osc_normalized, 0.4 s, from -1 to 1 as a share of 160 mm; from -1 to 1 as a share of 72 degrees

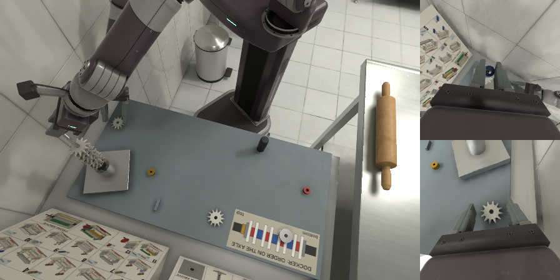R 594 -49 47, 49 55 -67, 74 -67 0, 67. L 711 110 356, 63 -39 -67, -52 -85 0, 22. Base. Camera 593 533 849, -26 -33 -91, -80 61 1

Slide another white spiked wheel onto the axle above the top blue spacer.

[0.002, 0.001, -0.062, 0.001, -0.005, 0.001, 0.33, 0.025, -0.013, -0.090, 0.000, 0.000, 0.000, 0.59, 0.000, 0.000, 0.000]
